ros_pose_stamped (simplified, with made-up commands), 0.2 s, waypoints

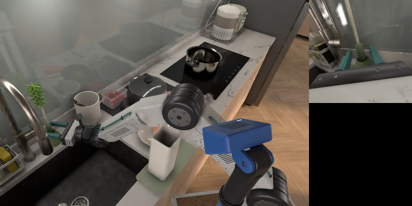R 623 759 83, 27 96 0, 96 -27 0, 52. Camera -54 471 808, 74 -17 -65, -16 -98 8
pose: {position: {x: 0.6235, y: 0.7589, z: 0.0833}, orientation: {x: -0.562, y: -0.428, z: -0.564, w: 0.427}}
gripper: {position: 0.0517}

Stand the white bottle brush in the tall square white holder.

pose: {position: {x: 0.6196, y: 0.7457, z: 0.0840}, orientation: {x: -0.562, y: -0.429, z: -0.564, w: 0.427}}
